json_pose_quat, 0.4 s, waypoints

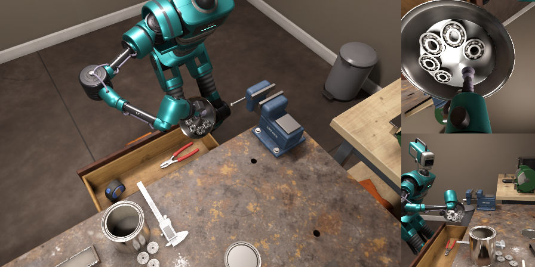R 380 -198 49, -12 71 -70, -93 17 33, 0. Camera 961 -589 896, -49 32 -81, 55 84 0
{"arm": {"position": [0.380, -0.198, 0.049], "rotation": [0.173, -0.544, 0.744, 0.347], "gripper": 0.000}}

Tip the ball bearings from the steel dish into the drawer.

{"arm": {"position": [0.381, -0.204, 0.052], "rotation": [0.228, -0.502, 0.690, 0.468]}}
